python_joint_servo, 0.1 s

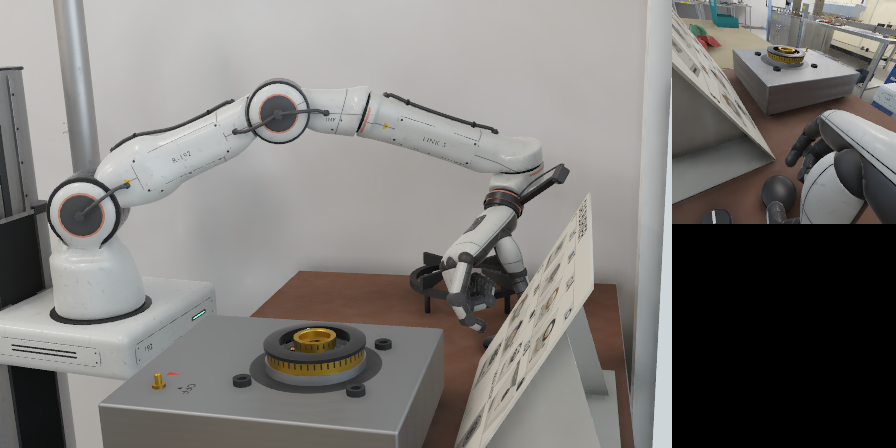R joints -24 59 51 -76 121 128, 728 108 40, 32 -29 -90, -67 -74 0, 34, tips 22 28 162, 22 105 163, 9 62 105, -14 57 94, -30 55 85. Torso joints 439. Base. Camera 950 -1118 514, -36 90 -24, 93 36 -4
arm.servo_j([-0.419, 1.036, 0.894, -1.320, 2.104, 2.235])
arm.gripper.move(0.034)
arm.move_thumb(0.022, 0.028, 0.162)
arm.move_index(0.022, 0.105, 0.163)
arm.move_middle(0.009, 0.062, 0.105)
arm.move_ring(-0.014, 0.057, 0.094)
arm.move_little(-0.030, 0.055, 0.085)
torso.move(0.439)
base.move(0.000, 0.000, 0.000)

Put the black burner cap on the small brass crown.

arm.servo_j([-0.418, 1.046, 0.895, -1.313, 2.090, 2.248])
arm.move_thumb(0.021, 0.028, 0.162)
arm.move_middle(0.009, 0.062, 0.106)
